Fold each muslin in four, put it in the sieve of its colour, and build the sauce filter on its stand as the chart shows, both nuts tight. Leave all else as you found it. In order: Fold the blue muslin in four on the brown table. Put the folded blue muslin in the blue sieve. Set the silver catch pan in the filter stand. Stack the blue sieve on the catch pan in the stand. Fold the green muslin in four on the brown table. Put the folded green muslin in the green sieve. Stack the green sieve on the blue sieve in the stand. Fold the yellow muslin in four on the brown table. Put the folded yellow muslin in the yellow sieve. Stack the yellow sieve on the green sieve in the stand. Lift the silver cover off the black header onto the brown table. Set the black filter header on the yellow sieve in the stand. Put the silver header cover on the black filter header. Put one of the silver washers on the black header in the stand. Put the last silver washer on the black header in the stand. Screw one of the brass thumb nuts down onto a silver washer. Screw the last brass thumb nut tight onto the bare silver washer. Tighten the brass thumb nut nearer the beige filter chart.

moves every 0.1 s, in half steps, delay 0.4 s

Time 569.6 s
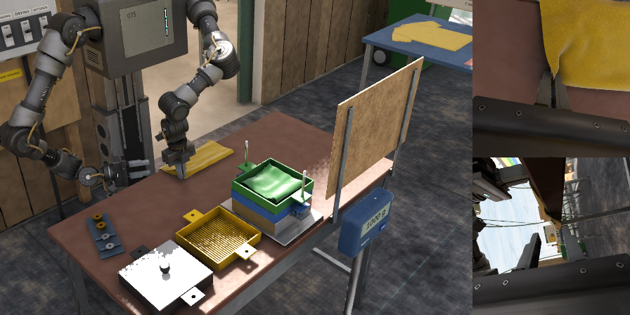C534 R419763625596501528499600499036e326706583 L451762609505600505577493564004e488662637

hold
R504502499
R508504500501498501500
R516508499501494501500
R518510499501490501500
R520508500500492500500
R520504503
R520502506500498500500
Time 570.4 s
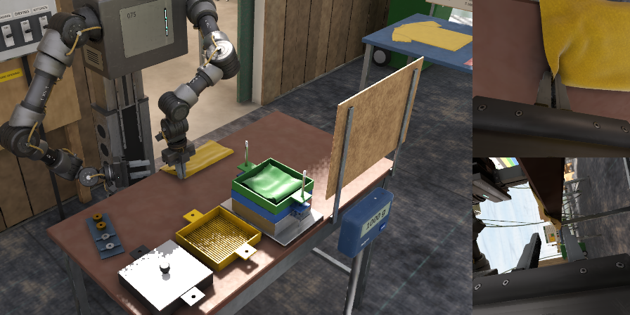C534 R420763625596502528499600499036e327707583 L451762609505600505577493564004e488662637

R523500506
R523500506
R524500507
R523500509
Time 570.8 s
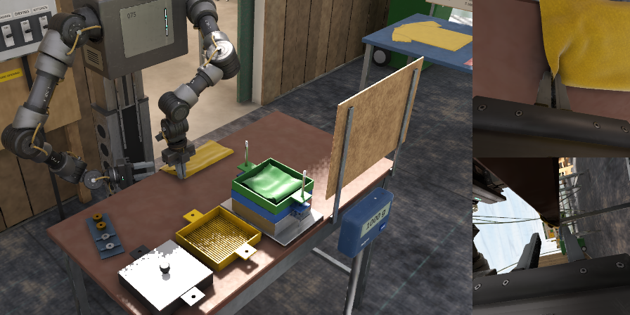C534 R424765625594502533498600500036e330707581 L451762609505600505577493564004e488662637

R523500511e520508500
R517500511
R513500510
R507500504
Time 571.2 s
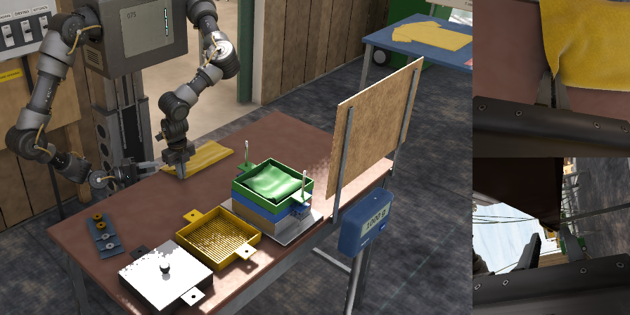C534 R428765626594502533498600500036e333709582 L451762609505600505577493564004e488662637

hold
hold
hold
R500500500499500501485
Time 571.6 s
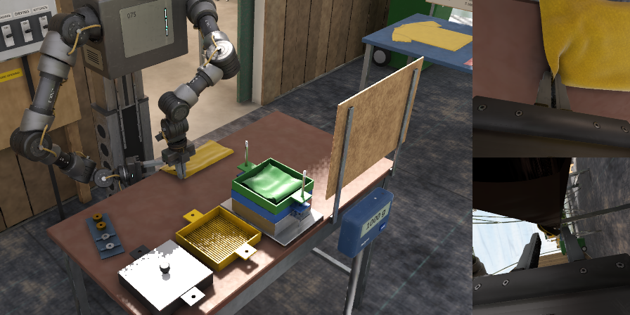C534 R432765628594502533498600500036e336710582 L451762609505600505577493564004e488662637

R499498499497498500477
R497496500
R499496501500500500473
R500496503
R500498500
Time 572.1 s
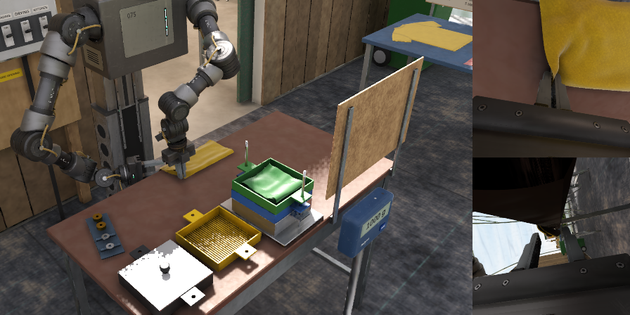C534 R432765629594502533498600499034e336710582 L451762609505600505577493564004e488662637

hold
hold
hold
hold
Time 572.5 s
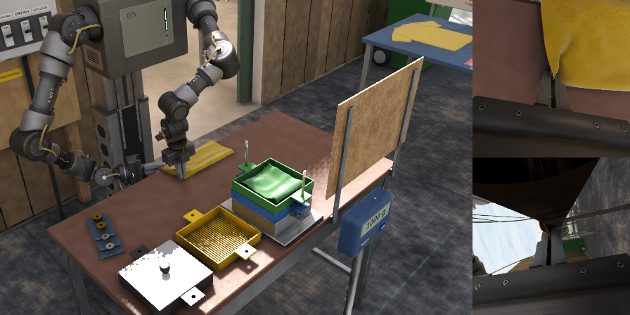C534 R432763629594502534499600499003e336710581 L451762609505600505577493564004e488662637

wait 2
R504494499499502504500 L504492501500492500500
R506484500494502506500 L507484504501486501500
R511470500490504510500 L513472507501484501500
R516458504489504511500 L517464509503486503500
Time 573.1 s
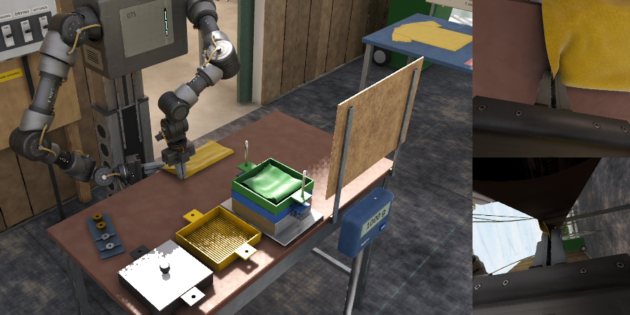C534 R432763629594501534499600499003e336710581 L451762609505600505577493564004e488662637

R518452504487504513500 L520458509504492501500
R520452506487500513500 L518456507506496500500
R520454503484492513500 L523456506504490499500
R518454496482482513500e520460443 L525456506504482499500e524460501
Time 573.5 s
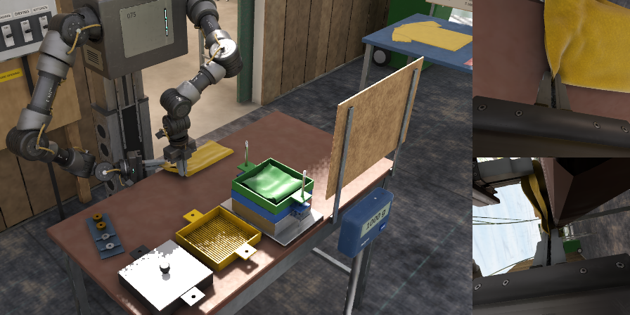C534 R433759629595507532494600495003e335708579 L452758610504600506571493570004e491661638

R520456492480478514500e526450435 L531458506504478499500e524450501
R520456489480476514500 L533458507504476499500e523444500
R520458489480476514500 L534460509504476499500e524448504
R520456486480474514500 L534458509504474499500e525450509
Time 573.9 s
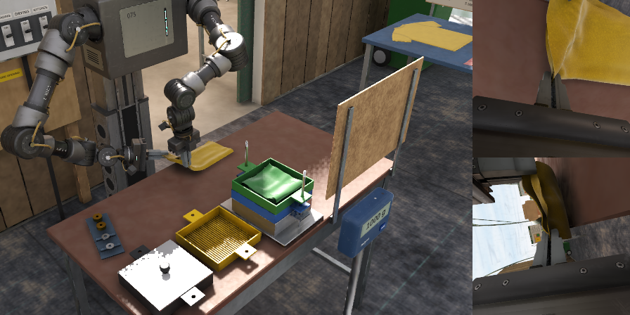C534 R437750630593519532486598485003e334703573 L456750611504600509566491574004e496655638

R520456486480474514500 L534456506504476499500e524452510
R521458485479474513500 L534458506503476500500e525452509
R523460486479474510500 L533460507503476500500e527458513
R523456486480474508500e533466473 L531458506501476501500e531464517
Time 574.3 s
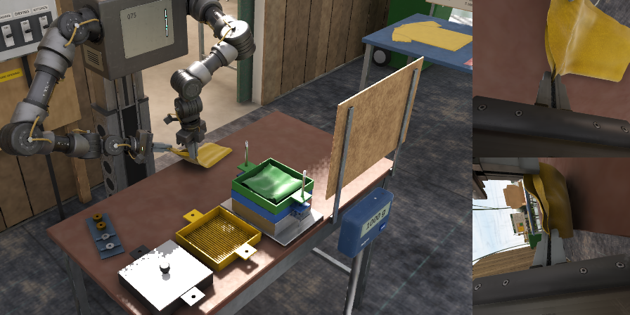C534 R441742627584532543480593469003e339693561 L463741613503599512554488584004e500645639

R521458487480474508500e558442459 L530460507501476501500e528462517
R521458485477474508500 L530458507500476500500e527452518
R523458483477474508500 L528458506500476500500e520456517
R524460485479474507500 L530460504500476500500
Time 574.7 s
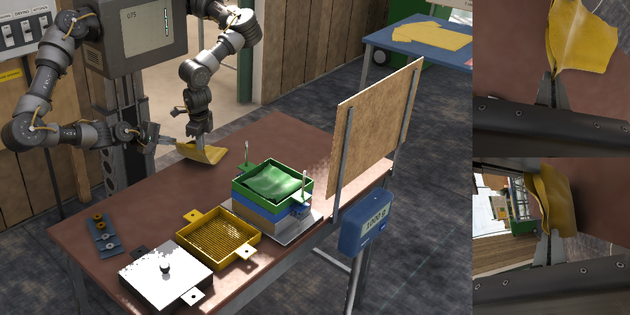C534 R445733624573545551480586453003e348682550 L469733614501599514539486591004e506636641

R523460483479474507500 L527460504500476500500
R521458482479474507500 L525460503500474500500
R518458479479474507500 L523460506500474500500
R520458477477474506500 L521460501499474499500e517462520
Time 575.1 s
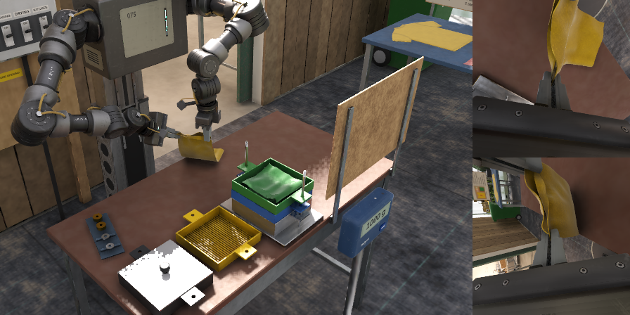C534 R449725621561556555485577438003e359670543 L475725615499599514524486596004e511627645

R521458476476472501500 L521458501499474499500e511450520
R521458476476472499500 L520458500497474500500
R520456475477472497500 L520456500496474499500
R520456475479472499500 L518456501496474499500
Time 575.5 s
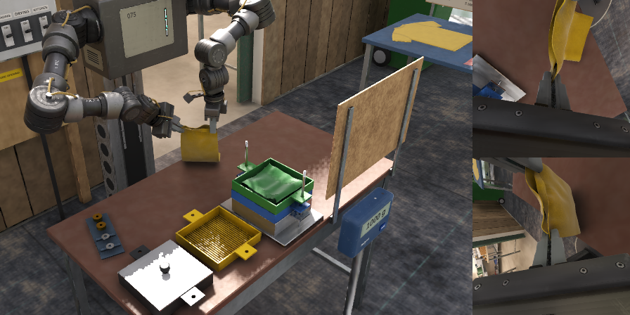C534 R453717617549567556494567426003e372657539 L480717616496599513506487599004e516623649

R521458473477472497500 L517458500496474499500
R521460473477472497500 L516460499496472499500
R518462476477474497500e538432510 L513462499496472499500
R518462476477474497500e537434511 L508462497497474497500
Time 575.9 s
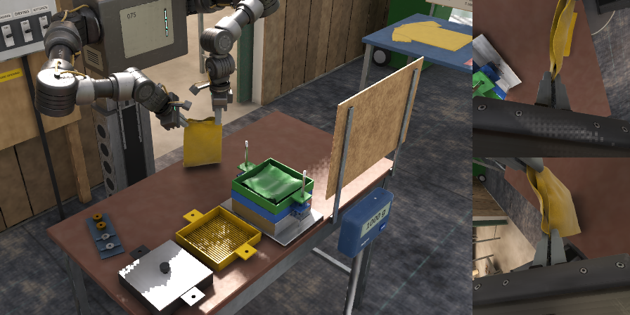C534 R457708612539575553510554417003e382644537 L484709616495599510489489599004e519615654

R517464477477474494500 L506464494496474496500
R516468476477474491500 L504466496496474496500e494468511
R514468475477474489500 L503466494497474497500e489458511
R514466475477474489500 L503466494499476496500e486458508
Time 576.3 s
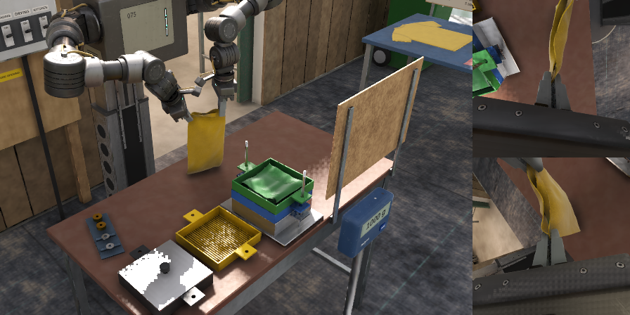C534 R461700607531582548527541413003e389631539 L487701615494600506470492595004e522610658

R513466476477474489500 L503468494499476496500
R513470476477474489500 L501468496497474494500
R513472473477476489500 L501470496496474496500
R514474475479476487500 L500472494497474497500
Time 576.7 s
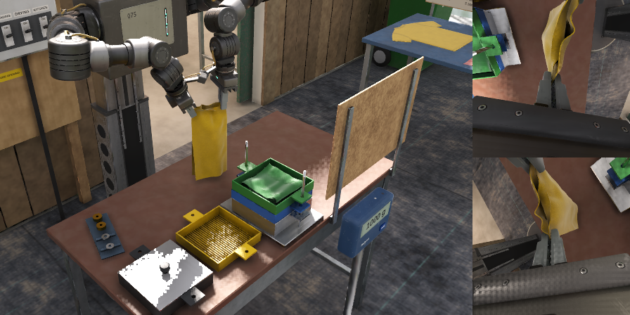C534 R464694602528587540544525414003e394621541 L488694614496600503454495588004e522604660

R514474475483474489500 L499474493497474497500e489476503
R514476475487470493500 L497476494500470497500e482466501
R514478475493468496500 L496478496500468497500e483470503
R517478475497466497500 L493478496500466500500
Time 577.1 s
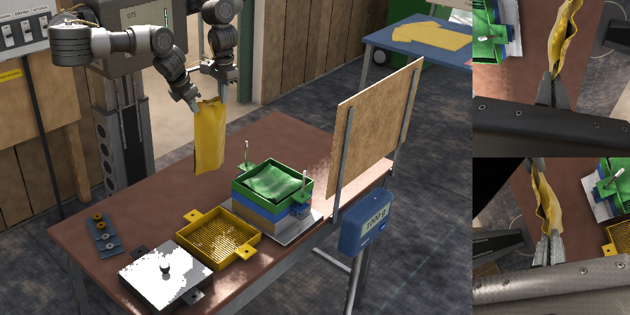C534 R467688597529590531560508420003e395614543 L488688613499600501439499579004e520599661

R520480475500464500500 L492480494500466500500
R520480475500466500500 L492482494500466500500
R516486479500472500500 L492486494500472500500e492490497
R510490484499478499500 L493490496500478500500e490486499
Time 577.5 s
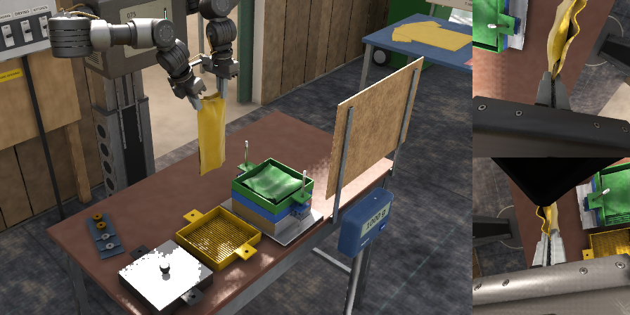C534 R470683592527591530575500434003e396609544 L487683612501600500424500565004e518594662

R506494492 L494494497500488500500
R501498499500496500500
R500500500
hold
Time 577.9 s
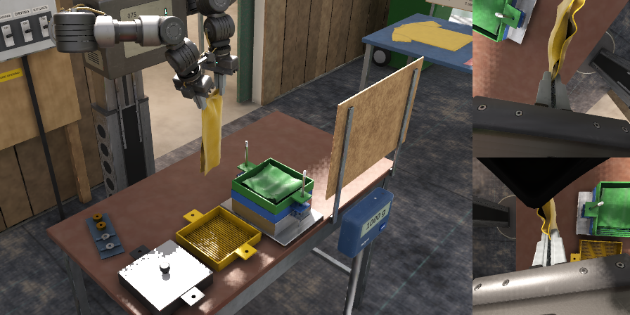C534 R473680587520591536588500452003e399607546 L486680611500600500412500547004e516592661

hold
hold
hold
hold
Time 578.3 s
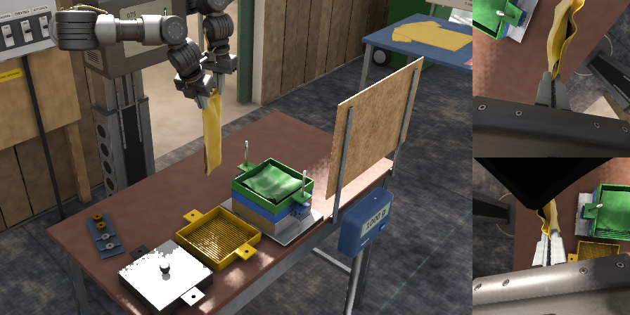C534 R474679587519591536589499455003e400606547 L485680611501600500410500544004e515591661

hold
hold
hold
hold
hold
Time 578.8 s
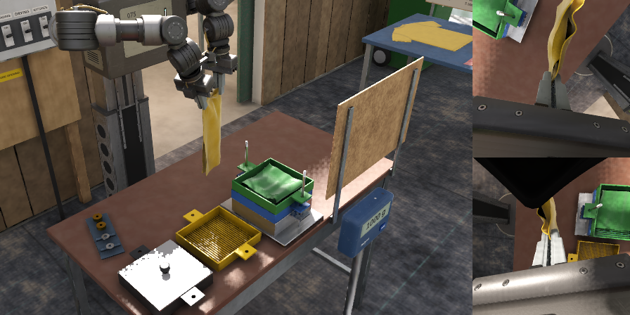C534 R474679586519591536589500455003e400606547 L485680611501600500410500544004e515591661

B502500497
B509500486
L500500500 B520499469
R500502494 L500502494 B532499452
B541498440
R500506487 L500504487 B545497434
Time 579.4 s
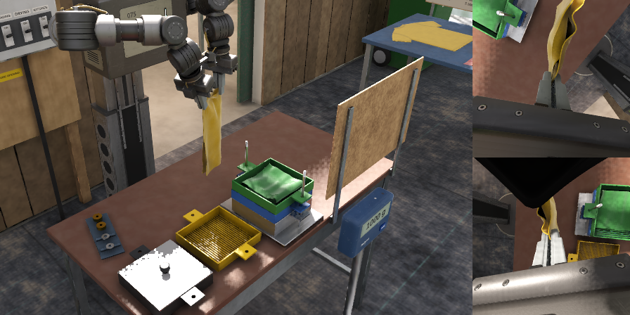C534 R474679586519591536589499455003e400606547 L485679611501600500410500544004e515591661

B546497431
B541498439
B534498449
B523499464
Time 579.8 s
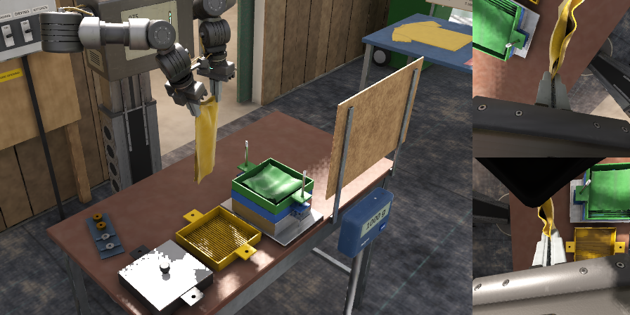C534 R468679570523591533583499444003e390606539 L483679593501600500416500555004e519591638

B512499483
R503496508 L503498508
hold
hold
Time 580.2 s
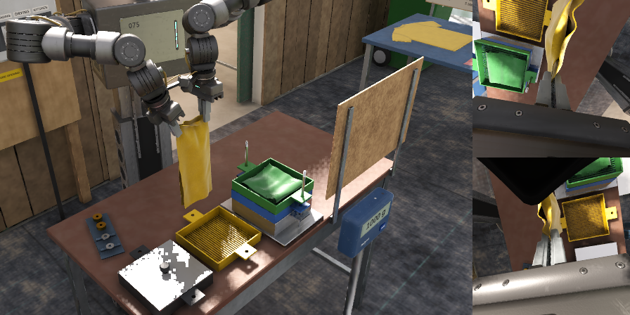C534 R456680544529591529572500430003e374606530 L475680564501600501428500569004e519591604

hold
hold
hold
hold
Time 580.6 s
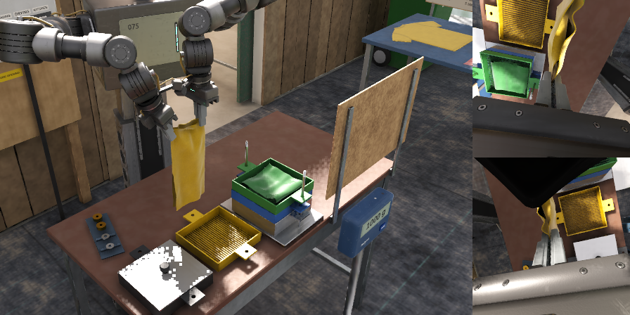C534 R454679542530591528570500428003e371606528 L474680561501600500430500571004e518591598

hold
B500500500
hold
hold
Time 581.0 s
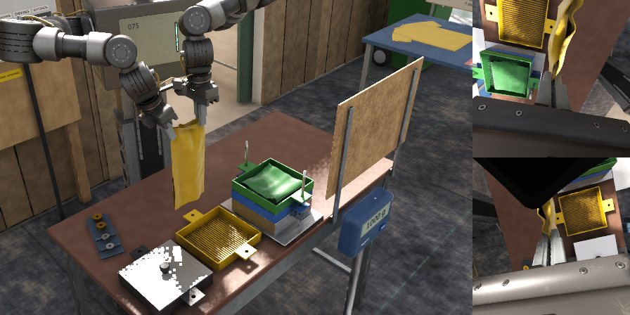C534 R454680541530591528569500428003e371606528 L473680560501600500430500571004e518591598

hold
hold
hold
hold
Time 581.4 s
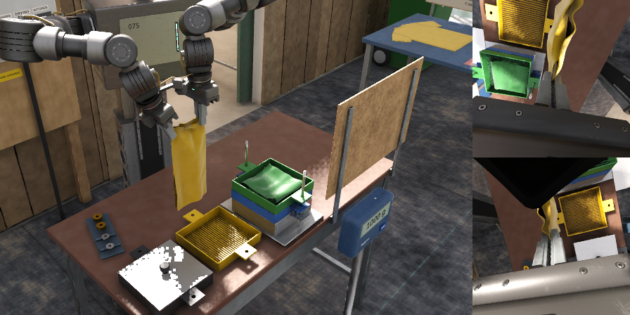C534 R454679542530591528569499428003e371606528 L473680561501600500430500571004e518591598

hold
hold
hold
hold
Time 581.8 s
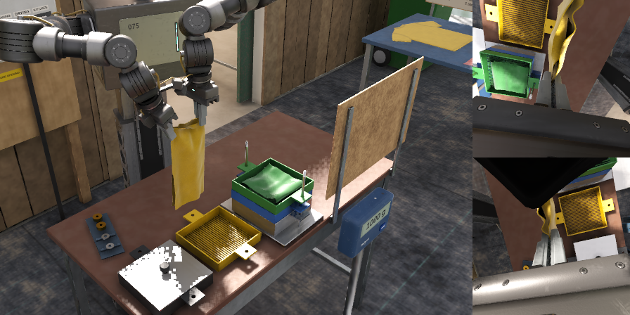C534 R454679542530591528569500428003e371606528 L473680561501600500430500571004e518591598

hold
hold
hold
hold
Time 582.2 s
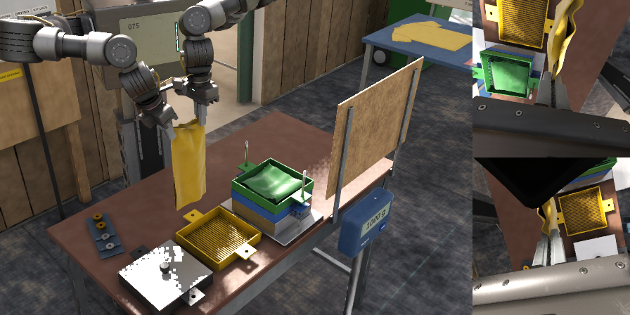C534 R454679541530591528569500428003e371606528 L473680561501600500430500571004e518591598

R504500497 L502500496
R506500492 L506500492
R511502486501498498500 L512502488
R516502481 L515502483500498500500
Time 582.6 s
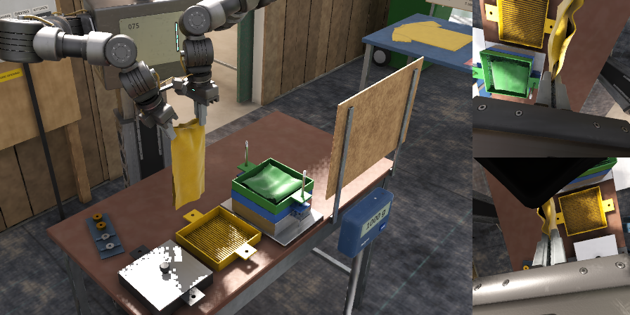C534 R454679542530591528569500428003e371606528 L473680561501600500430500571004e518591598

R517504479503498499500 L516504481
R516504481 L516504481
R516506481501498498500 L516506481501500498500
R518504482 L516506481501498498500
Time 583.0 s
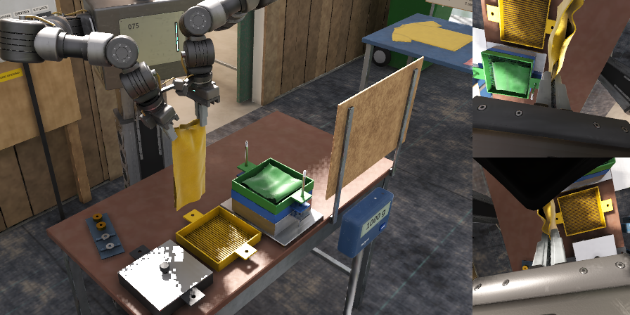C534 R455679540530591528570499428003e373606528 L474680559501600500430500571004e518591598

R516504481501498498500 L513506482
R516506481 L515506483
R515508483 L516508481
R515508483 L516508481
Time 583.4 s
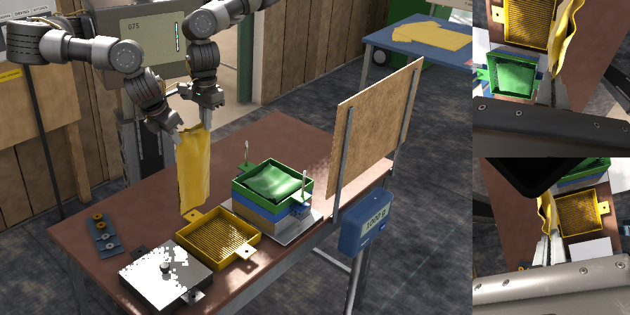C534 R459680536530591530571500429003e376607528 L478681555501600501429500571004e518592598

R515510483 L513510482501500498500
R515512483 L513510482
R515512483 L513512482
R513512482 L515512483
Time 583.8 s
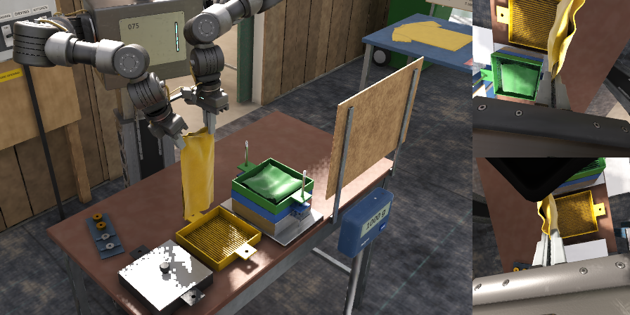C534 R462682532530590531572500430003e380608529 L481682552501600501429500570004e518594597

R512510484 L513512486501500498500
R510508489 L509508491
L503504495
L500500500500500500500
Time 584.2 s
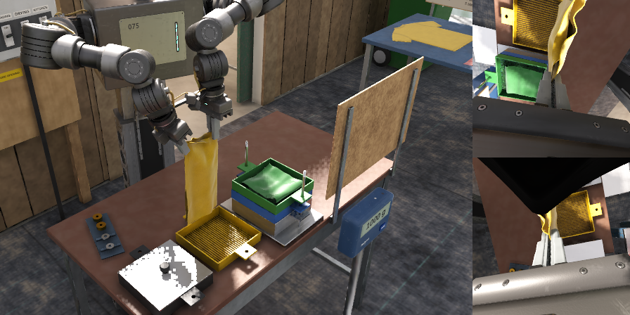C534 R465684529530590531572500430003e384609529 L483684548502600502429500570004e517596595

hold
R500500500
L500500500
hold
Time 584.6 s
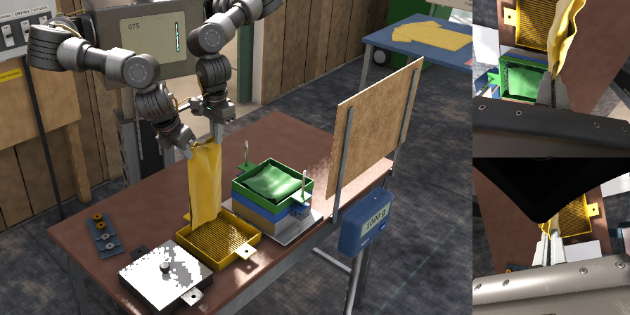C534 R467686527530590531572500430003e387610529 L485686546503600502429500570004e516597594

hold
hold
hold
hold
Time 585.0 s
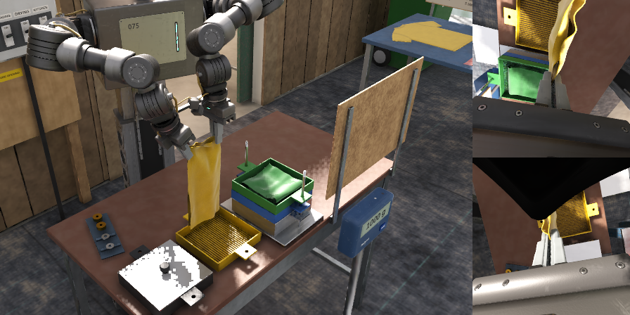C534 R467686527530590531571500430003e387610529 L485686546503600502428500570004e516597594

hold
hold
hold
hold
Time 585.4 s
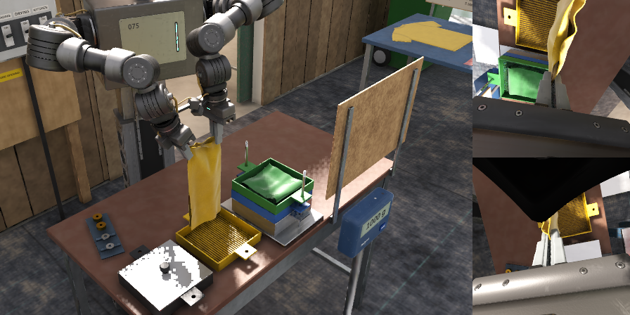C534 R467686526530590531571500430003e387610529 L485686546503600502428500570004e516597594

hold
hold
R501504498 L501504498
R504510497503500499500 L502510496502500501500
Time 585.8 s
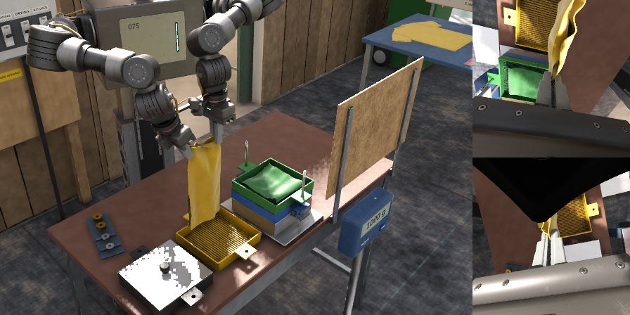C534 R467686526530590531571500430003e387610529 L485686546503600502428500570004e516597594

R504518495 L503518493
R503524493 L505522494503500499500
R503526495 L504526495
R501526498 L502526496
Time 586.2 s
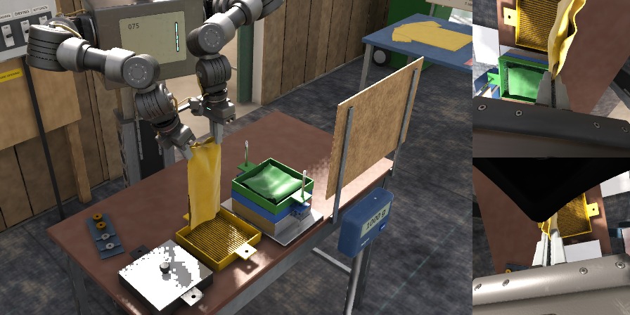C534 R467686526530590531571500430003e387610529 L485686546503600502428500570004e516598594

R499526502 L500526500
R499526502 L498526504e496510494
R497526501 L498526504
R497526501 L497526501
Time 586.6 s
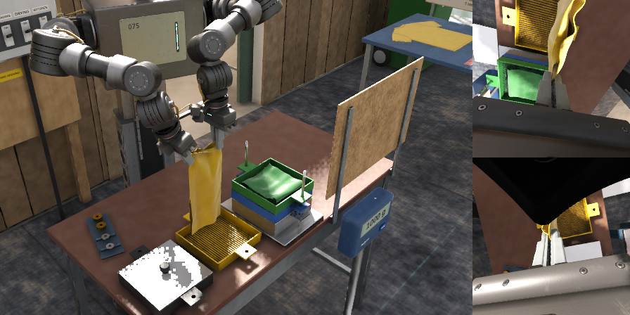C534 R468690525531590532572500430003e388614529 L486690545503600504428499570004e515601592

R500526500497500496500 L500526500499500497500
R505524498495500496500 L504524497496500494500
R508522493495500493500 L508522493495500491500
R510522489495500493500 L510522489495500491500
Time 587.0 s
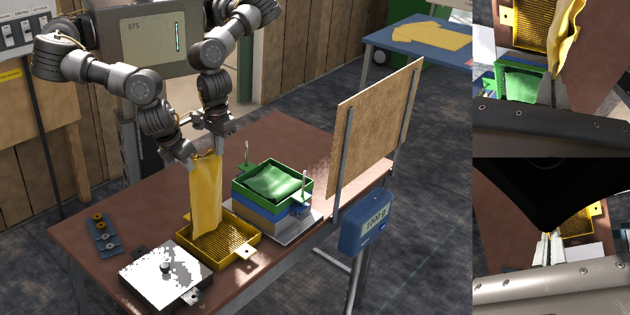C534 R467695525531590532572500430003e389617528 L486695545503600504428500570004e515603591

R511522487493500492500 L512522488495500491500
R512522488494500495500 L512522488495500491500
R515520487494500495500 L513520486495500493500
R515520487494500495500 L515520487495500493500
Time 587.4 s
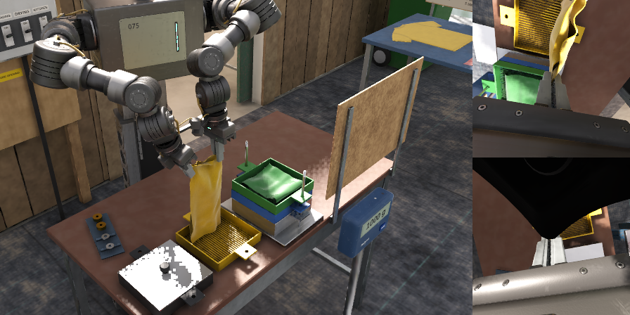C534 R468700525533590530572497430003e388620527 L487700544506600502429503570004e514606590

R515520487494502495500e504508500 L515520487495500493500
R513520486494502495500 L513520486496500494500
R513518486494500495500 L513518486496500494500
R513520486495500496500 L513520486
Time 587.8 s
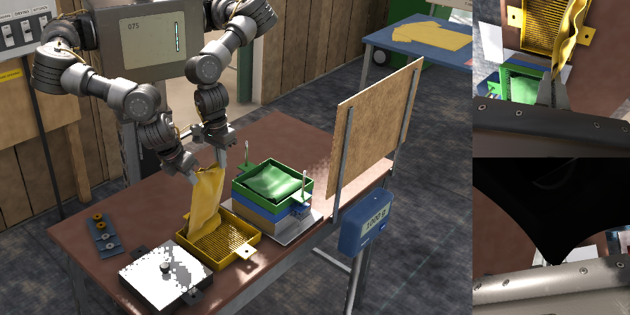C534 R470705522537589526572491431003e388624527 L489705542512599499429509570004e512609588

R515520487497500496500 L512520488497500496500
R513520486497500496500 L515520487495500496500
R514520489495500496500 L515520487496498494500
R512520488495500496500 L515520487496498494500
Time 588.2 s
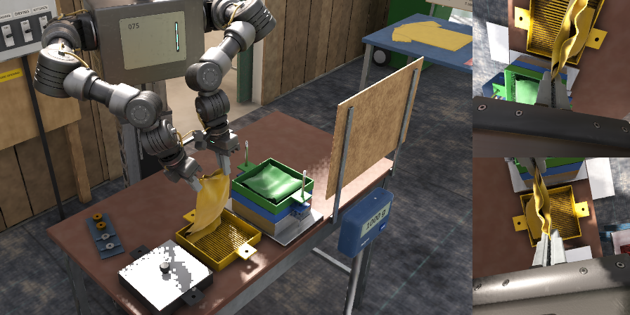C534 R473709520540589522571486431003e389626527 L492709539516599496429514569004e510612587

R513518486495500496500 L512518488498500495500
R511518486495500496500 L513518486497500496500
R512520488 L512520488497500496500e498526495
R514520489 L512522488e500528496
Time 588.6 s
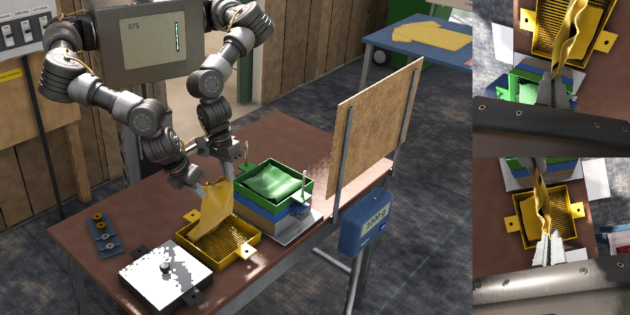C534 R476713517542588521571483431003e392629527 L495713536519598494429518569004e509615586

R515520487499500497500 L512520488499500497500e497524496
R513520486 L515520487499500497500e494522495
R511520487497500496500 L512520488499500497500
R512520488 L512520488499500497500
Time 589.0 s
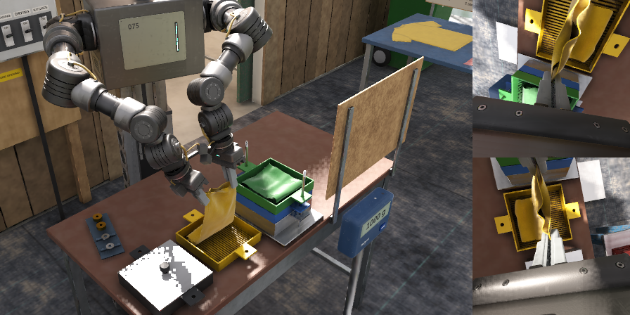C534 R478717515544588519570479432003e394633528 L497717534522597493430521568004e508619585

R512520488 L512520488499500497500
R514520489498502499500 L512520488499500497500
R512520488 L512520488499500497500e493528497
R512522488496500498500 L510522489499500497500e497532496
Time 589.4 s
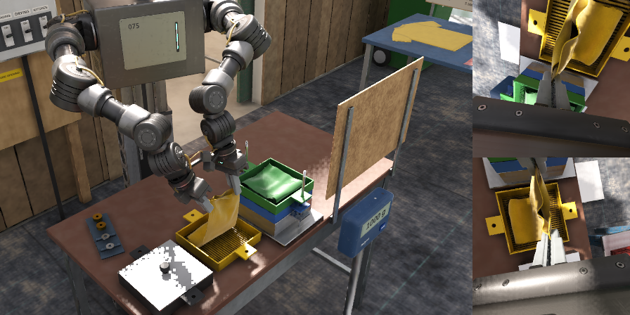C534 R481721512545587518570478432003e397636529 L500721531524597493430522568004e507624584

R510522489 L510520489499500497500e497532496
R512522490 L512520490499500497500e493526497
R510520489 L512522490499500497500e490526497
R512520490499500497500 L512522490499500497500e488524497
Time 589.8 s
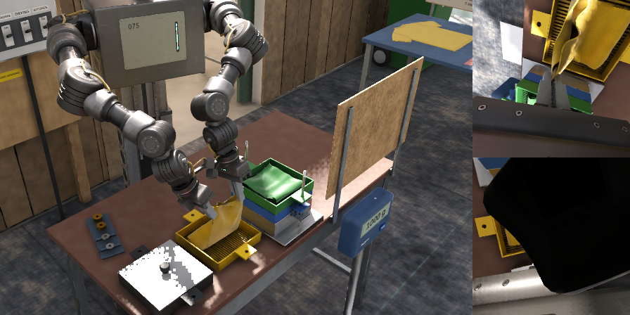C534 R484725510546587517569476432003e401640530 L502725529525596492430524568004e506628583

R508520493 L509520491e491526496
R508510493 L506510492e496520498
R504506497
R503502499 L503500499
